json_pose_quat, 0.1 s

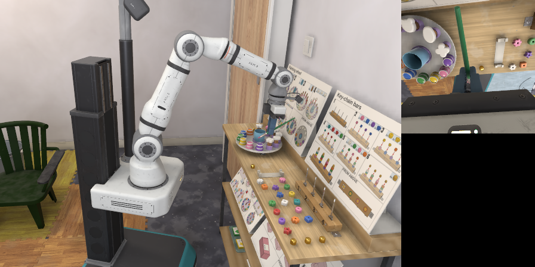R 547 182 146, -7 -1 -100, 30 -95 -1, 7. Base. Camera 473 -1038 655, -16 90 -41, 98 18 2
{"arm": {"position": [0.547, 0.182, 0.146], "rotation": [0.000, -0.987, -0.154, 0.037], "gripper": 0.007}, "base": [0.000, 0.000, 0.000]}

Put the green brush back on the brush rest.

{"arm": {"position": [0.547, 0.128, 0.103], "rotation": [-0.026, -0.974, -0.149, 0.166], "gripper": 0.000}}
